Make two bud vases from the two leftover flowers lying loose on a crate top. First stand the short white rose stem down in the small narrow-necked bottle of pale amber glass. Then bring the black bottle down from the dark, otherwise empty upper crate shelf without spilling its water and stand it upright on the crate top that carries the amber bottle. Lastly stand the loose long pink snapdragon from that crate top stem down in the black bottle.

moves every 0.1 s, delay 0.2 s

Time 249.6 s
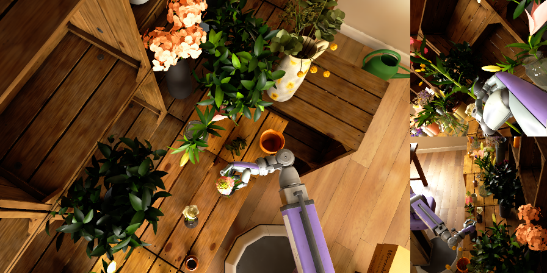C575 R517775282442503419419495558000t518541603i520553603m507533570r492529564l483531556e574778283

R503521502
R502516502
R501509501
hold
hold
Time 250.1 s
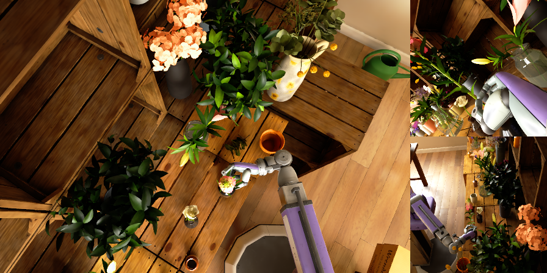C575 R519788284442503419419495558000t518541603i520553603m507533570r492529564l483531556e575788285

hold
R501499501t502511493i503489492r500500499
R501498501t501500500i500500499r500500501l499500500
R501498501t500499500i500501500r499500500l499500500
R501498501r500500499l501500500
R501499501t500499500i500501501r500500499l501500500
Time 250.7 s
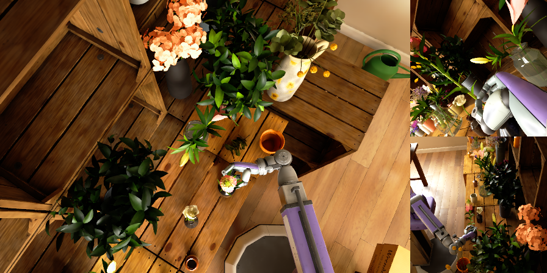C575 R519790284442504419418495558000t518541603i520553603m507533570r493529564l483531556e576789285

R502499501t500499500
R503498503t500495501i499505501m500500501r500500501l500500501
R504496505t499491500i498509501m500502505r499501507l500499505
R507493509t499490498i498512501m500501510r499501506l500500509
R510491514t498488501i498512501m499502512l499501510
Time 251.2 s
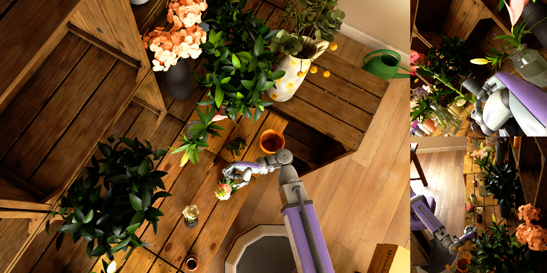C575 R520789285442504419418495558000t518539604i519556604m507533570r492529564l483531556e576788286

R514488519t498489503i498511500m499501507r500500505
R517485523t498489503i499511500m499502504r500500505
R518485524t499491502i499508500m500501503
R517486522t500496501m500501503r500501503l500501502
R513488518t501499500r500502502l500501504
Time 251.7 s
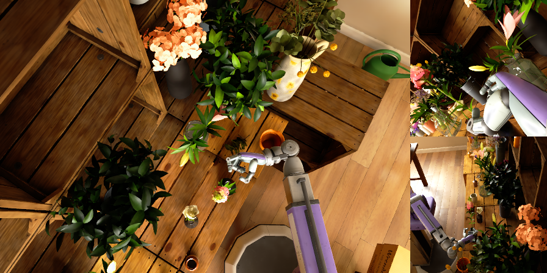C575 R526784294442504419419495558017t516522606i517573605m506535582r492530574l482532567e581784294

R510490513m500501503
R505494507
R502498502
hold
hold
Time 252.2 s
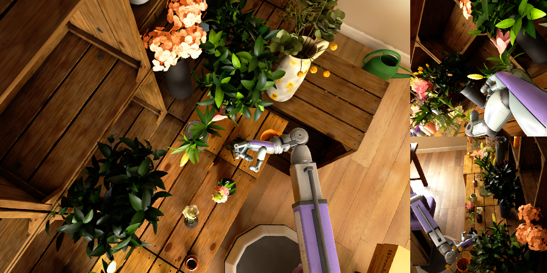C575 R532779302442504419418495558024t516518606i516578605m506536586r492532578l481533570e586780302

R500499500
hold
hold
hold
hold
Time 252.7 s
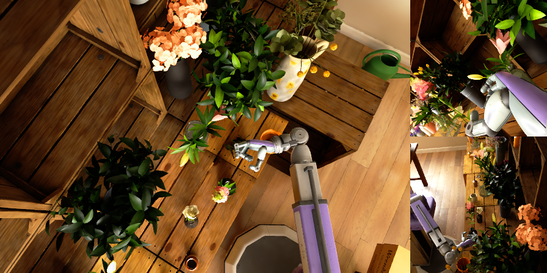C575 R532779303442504419418495558024t516518606i516578605m506536587r492532578l481533571e586780303

hold
hold
hold
hold
hold
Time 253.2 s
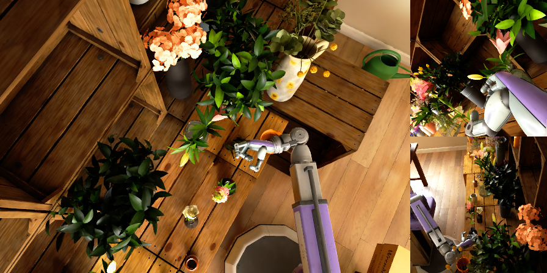C575 R532779303442504419418495558024t516518606i516578605m506536587r492532578l481533571e586780303

done
